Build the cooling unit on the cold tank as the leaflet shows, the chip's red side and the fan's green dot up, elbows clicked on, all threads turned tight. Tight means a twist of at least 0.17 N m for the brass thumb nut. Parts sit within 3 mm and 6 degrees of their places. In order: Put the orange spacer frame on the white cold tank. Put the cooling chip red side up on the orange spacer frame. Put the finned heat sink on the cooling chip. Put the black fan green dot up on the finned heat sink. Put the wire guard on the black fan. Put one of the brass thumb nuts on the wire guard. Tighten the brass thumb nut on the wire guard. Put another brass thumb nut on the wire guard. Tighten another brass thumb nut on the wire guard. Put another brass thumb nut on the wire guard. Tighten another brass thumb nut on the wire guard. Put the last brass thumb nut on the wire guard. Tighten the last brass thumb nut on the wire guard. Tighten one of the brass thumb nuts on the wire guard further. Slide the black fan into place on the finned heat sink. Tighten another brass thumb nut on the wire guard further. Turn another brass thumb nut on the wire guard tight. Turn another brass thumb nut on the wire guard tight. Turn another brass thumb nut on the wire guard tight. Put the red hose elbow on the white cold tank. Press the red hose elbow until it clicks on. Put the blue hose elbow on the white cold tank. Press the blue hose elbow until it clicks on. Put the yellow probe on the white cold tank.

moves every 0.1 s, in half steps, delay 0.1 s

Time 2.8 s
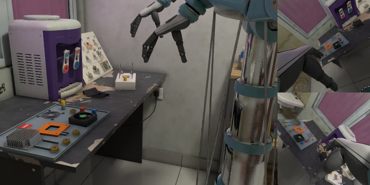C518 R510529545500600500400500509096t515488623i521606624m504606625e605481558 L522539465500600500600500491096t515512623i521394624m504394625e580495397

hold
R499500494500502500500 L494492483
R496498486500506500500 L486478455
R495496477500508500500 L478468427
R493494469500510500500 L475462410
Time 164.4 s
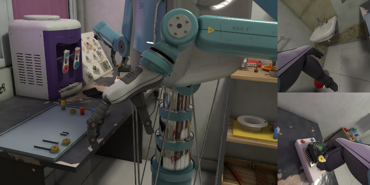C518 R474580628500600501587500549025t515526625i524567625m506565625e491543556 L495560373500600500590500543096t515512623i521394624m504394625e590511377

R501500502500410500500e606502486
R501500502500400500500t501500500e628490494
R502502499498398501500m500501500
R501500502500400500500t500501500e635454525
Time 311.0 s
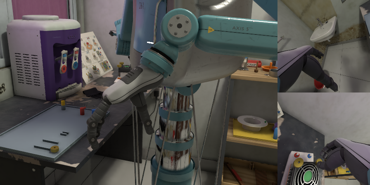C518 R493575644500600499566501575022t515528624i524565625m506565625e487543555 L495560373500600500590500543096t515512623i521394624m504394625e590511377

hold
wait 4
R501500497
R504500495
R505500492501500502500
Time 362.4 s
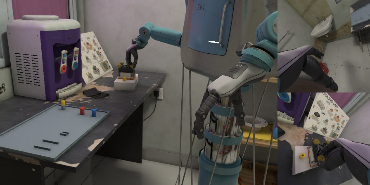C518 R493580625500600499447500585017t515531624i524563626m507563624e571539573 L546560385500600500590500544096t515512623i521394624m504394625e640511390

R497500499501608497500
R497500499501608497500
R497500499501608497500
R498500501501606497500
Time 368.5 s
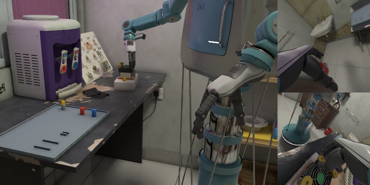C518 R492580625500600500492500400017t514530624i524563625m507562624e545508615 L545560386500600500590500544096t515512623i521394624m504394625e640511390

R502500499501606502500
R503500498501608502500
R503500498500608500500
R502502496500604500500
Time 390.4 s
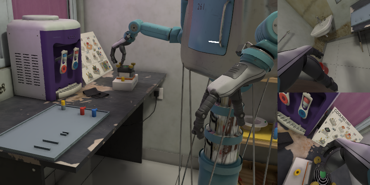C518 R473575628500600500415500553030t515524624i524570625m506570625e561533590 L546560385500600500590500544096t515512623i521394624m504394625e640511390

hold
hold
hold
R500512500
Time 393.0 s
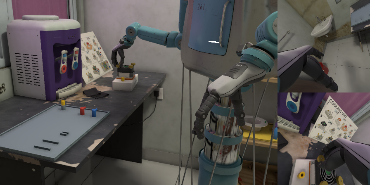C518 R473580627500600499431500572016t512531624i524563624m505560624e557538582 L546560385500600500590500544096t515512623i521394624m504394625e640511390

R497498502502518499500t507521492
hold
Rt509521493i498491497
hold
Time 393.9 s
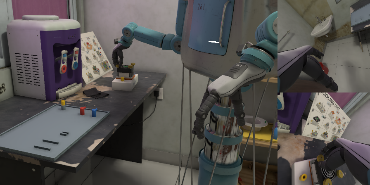C518 R473580627500600500450500586014t513532623i524563624m505559623e551541576 L546560385500600500590500544096t515512623i521394624m504394625e640511390

R498498501500518500500t509520493i497488496
hold
R497498502
Rm501500500
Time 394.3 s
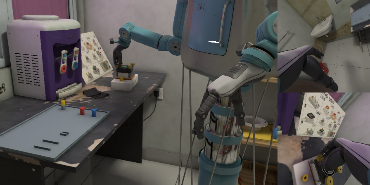C518 R473580627501600499462501592012t513533623i523564625m505556622e548542574 L546560386500600500590500544096t515512623i521394624m504394625e640511390

Rt507515495i499491497
R496490500t502505499i500497499m500501500
R496482500t500499500i500501500
R494478501501502502500i500501500m499501500
R496476500t500499500
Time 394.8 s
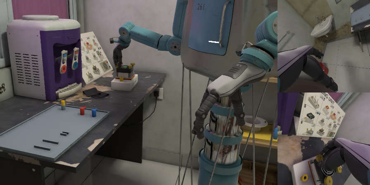C518 R473579627501600499462501592014t513532624i524565625m506557622e548542574 L545560386500600500590500544096t515512623i521394624m504394625e640511390

R500482500m500502500
R501486502t501497500m501505501
Ri500499500m501506502
Rt502498501i500499501
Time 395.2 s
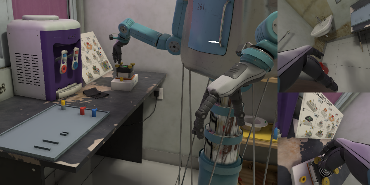C518 R472575627500600500462500593017t513531624i524566625m505559623e547541574 L546560386500600500590500544096t515512623i521394624m504394625e640511390

Rm500503502
R500500500m500502501
Rt501497500i500503500m500504501
Rt500495500i500505500m500506500
hold
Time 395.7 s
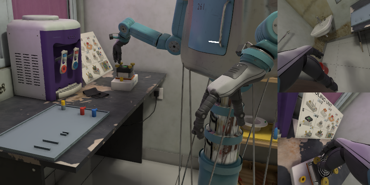C518 R473574628500600500463500593022t515528625i524565626m506565625e547541575 L546560385500600500590500544096t515512623i521394624m504394625e640511390

hold
hold
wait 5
R499500498
R496500498
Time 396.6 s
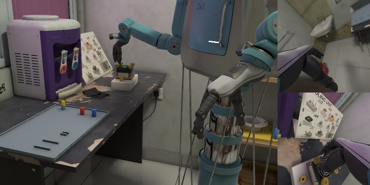C518 R472574628500600500463500593031t515524624i524570626m506570625e547541575 L546560385500600500590500544096t515512623i521394624m504394625e640511390

R494500499
R494500499
hold
hold
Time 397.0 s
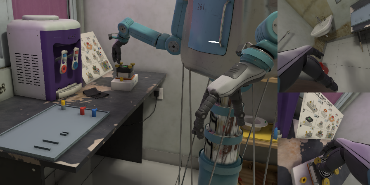C518 R471574627500600500463500593031t515524624i524570626m506570625e546541574 L546560385500600500590500544096t515512623i521394624m504394625e640511390

hold
R500512500501500502500
R500524500e510500501
R502528499e510500501
R500520500e503500498
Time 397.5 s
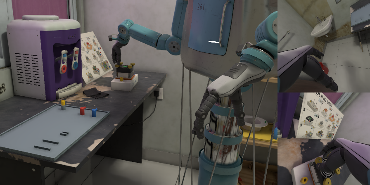C518 R471577627499600500463500593031t515524624i524570626m506570625e547542574 L546560385500600500590500544096t515512623i521394624m504394625e640511390

R500510500
hold
hold
R501500497t500506500i500494500m500495500
Rm500490500
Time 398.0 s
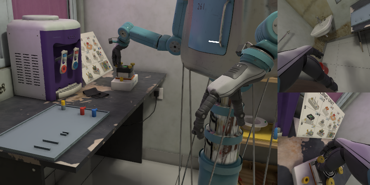C518 R471579627499600500463499593031t515524624i524570626m506570625e547542574 L546560385500600500590500544096t515512623i521394624m504394625e640511390

R500500496t500506500i500494500
R500500496502502499500t500505500i500494500m500495500
R500500496500504500500t501503499i500498499m500499499
R501502497500506500500t501510497i499495498m500495497
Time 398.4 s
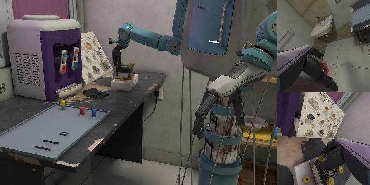C518 R472579627500600501463499593019t515529625i524564626m506564626e547542573 L546560386500600500590500544096t515512623i521394624m504394625e640511390

R501502497500510500500t502517494i498491496m500490495
R501500497500514500500t502520493i498489496m500488495
R499500498500524500500
R499500498500532500500t503518494m499488495
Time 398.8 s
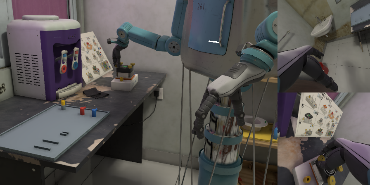C518 R472580626499600501470499595016t514532624i524563625m507564625e545542572 L545560386500600500590500544096t515512623i521394624m504394625e640511390

R501500497500534500500i498490497
R502502499499530498500t506518494m499487495
R502502499499524498500
R503500498500518500500
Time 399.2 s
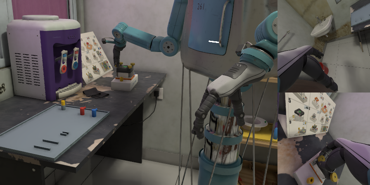C518 R471580626500600501491499600016t511532624i524562625m506565625e539542568 L545560386500600500590500544096t515512623i521394624m504394625e640511390

R503502498500510500500t509519493m499486494
hold
hold
hold
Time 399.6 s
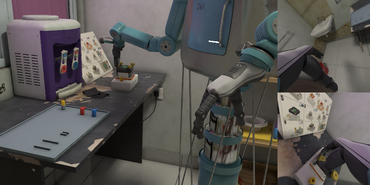C518 R471580626499600501498499600016t515532624i524561625m507565626e536542567 L545560386500600500590500544096t515512623i521394624m504394625e640511390

R508502497499510498500t503518494
R508502497499516498500
R508504497499514498500
hold
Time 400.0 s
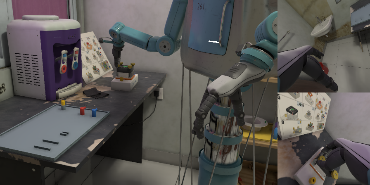C518 R471579626500600501504499600016t516533623i524561625m507565626e535542567 L545560386500600500590500544096t515512623i521394624m504394625e640511390

hold
R500500500500500500500
hold
Ri498493498m499485493
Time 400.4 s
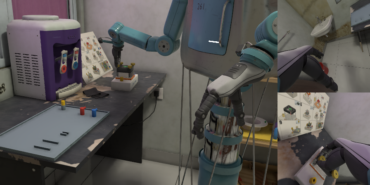C518 R471579626500600501505499600016t515532624i524561625m507565626e534542566 L545560386500600500590500544096t515512623i521394624m504394625e640511390

hold
R500500500500500500500
hold
R502498499
hold
R500500500500500500500
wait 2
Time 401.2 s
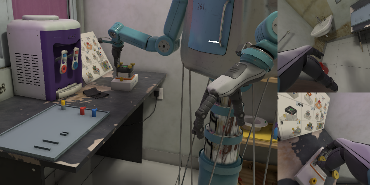C518 R470580626499600501504499600015t515532624i523560625m507565625e534542567 L545560386500600500590500544096t515512623i521394624m504394625e640511390

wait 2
Rt502510497i500497499m499491497
Rt500501500i500499500m500499500
Rt500499500i500501500m500501500
Rt500499500i500502500m500502500
Rt501498500i500502500
Rt501498500i500503500m500502500
Rt501498500i499503500m500502500
hold
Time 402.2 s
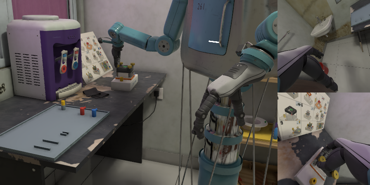C518 R470580626499600501505499600022t515528624i524563625m507568626e534542567 L546560385500600500590500544096t515512623i521394624m504394625e640511390

Rt500498500i500503500m500500499
hold
Rm500499500
Ri500501500
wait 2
R507502500m500499500
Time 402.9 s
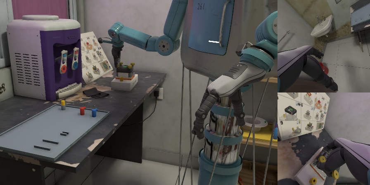C518 R470580626499600501505499600026t515526624i523567625m507568625e534542567 L546560385500600500590500544096t515512623i521394624m504394625e640511390

R513504499499498498500
R513502499499490498500
R507500500499482498500
R503500501500478500500
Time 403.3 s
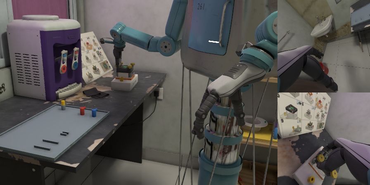C518 R473580626500600501500499600026t515526624i523568625m507567625e536542567 L545560385500600500590500544096t515512623i521394624m504394625e640511390

R500502500500476500500i501500500
R500502500498482501500
R500500500498490501500
R500500500500496500500
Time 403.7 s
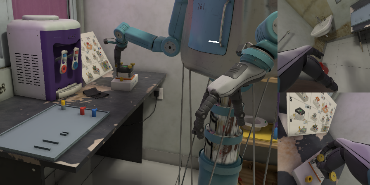C518 R473580626500600501485499599026t515526624i524568625m507567625e541543568 L546560385500600500590500544096t515512623i521394624m504394625e640511390

hold
hold
R497500499t500504500i499496500m500495500
hold
R496500500i500498500m500495500
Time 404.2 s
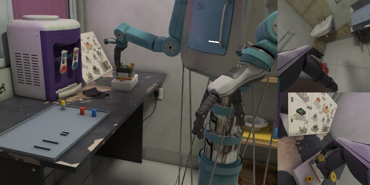C518 R473580626500600501484499599025t515527624i524567625m507566625e542543569 L546560385500600500590500544096t515512623i521394624m504394625e640511390

R496500500t500503500i500501500m500499500
R494500499500502500500t500499500i500499500m500499500
R493500500t501509498i499495499m499495498
R494500501500506500500t503518494i499490497m499490496
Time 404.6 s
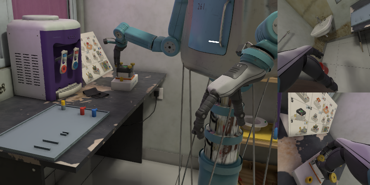C518 R472580627500600501485499599020t514530624i524566625m507563626e541543569 L546560385500600500590500544096t515512623i521394624m504394625e640511390

R496500500500510500500t504525491i498488496m499487494
R496498500501518502500
R496498500501524502500t505524491i498489497
R496498500501526502500
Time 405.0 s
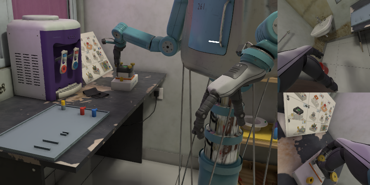C518 R472580627501600501493499600016t513531624i523563625m506561625e538542568 L546560385500600500590500544096t515512623i521394624m504394625e641511390

R496496500500526500500m500488495
R496496500500524500500t508524491
R496496500501518502500
R497496502501510502500
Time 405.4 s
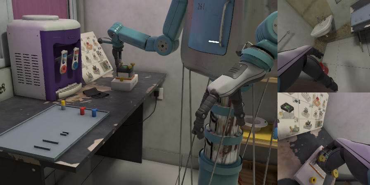C518 R472580627501600501511499599016t511532623i524563625m506562625e532542566 L546560386500600500590500544096t515512623i521394624m504394625e640511390

hold
hold
hold
hold
R497498502500508500500
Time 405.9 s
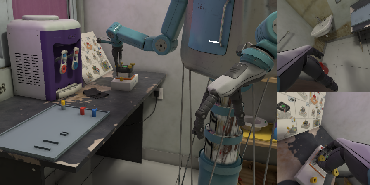C518 R471580627500600501515499599016t513531624i524562625m506562625e531542565 L546560385500600500590500544096t515512623i521394624m504394625e640511390

R495498503500516500500t508524491
R495498503501520502500
R497496502501520502500
hold
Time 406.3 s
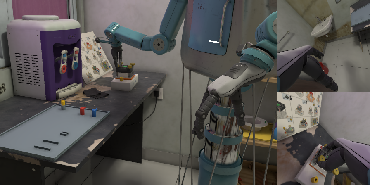C518 R471580627500600501523499597016t513531624i523562625m506563626e528541565 L546560385500600500590500544096t515512623i521394624m504394625e640511390

Rm499486494
hold
hold
hold
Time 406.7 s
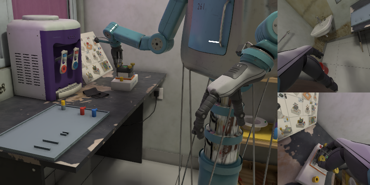C518 R471580627500600501528499596016t513531624i523562625m506563626e527540565 L546560386500600500590500544096t515512623i521394624m504394625e640511390

R498498504500510500500
R499498506500520500500
R499498506501524502500t509525490m500486493
R498498504501522502500
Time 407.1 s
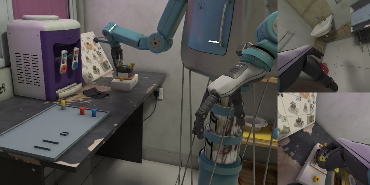C518 R471580627501600500534500594016t513531624i523561625m506563626e524540565 L546560385500600500590500544096t515512623i521394624m504394625e641511390

hold
hold
hold
hold
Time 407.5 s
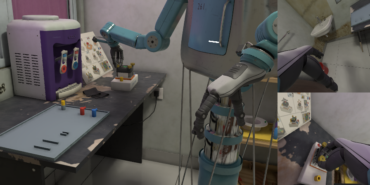C518 R471580627500600500542500591016t513531624i523561625m506563625e522539564 L546560385500600500590500544096t515512623i521394624m504394625e640511390

hold
R500498504500510500500
R500498504500516500500
R500496504502520499500
